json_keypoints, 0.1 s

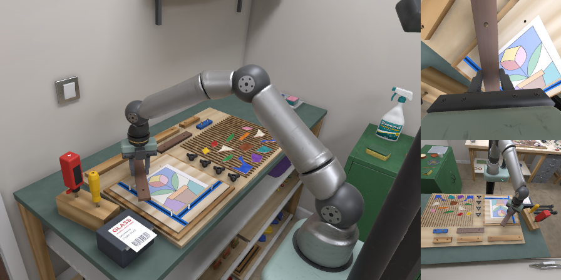R 648 116 98, 1 0 -100, -60 -80 0, 37. Base. Camera -19 711 762, 47 -72 -51, -80 -59 8
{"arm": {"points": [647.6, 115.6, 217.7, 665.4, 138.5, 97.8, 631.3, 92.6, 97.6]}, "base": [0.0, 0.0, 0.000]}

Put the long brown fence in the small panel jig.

{"arm": {"points": [609.9, 133.2, 217.7, 617.8, 154.9, 97.6, 601.9, 110.5, 97.8]}}
